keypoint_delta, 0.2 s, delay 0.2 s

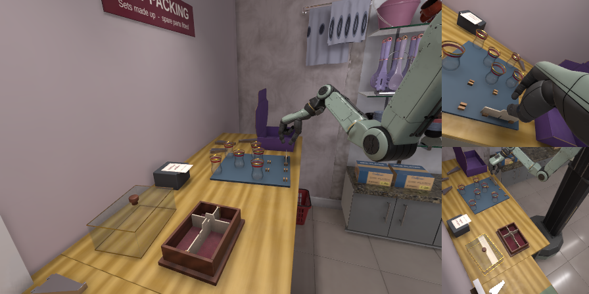R 297 316 943, -13 99 6, -86 -14 50, 4, tips 20 39 148, 21 73 150, 8 52 89, -13 49 80. Camera 441, -2 33 94, 100 6 0

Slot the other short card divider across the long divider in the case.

R500519500503500497496498502t500500500i500500500m500500500r500500500
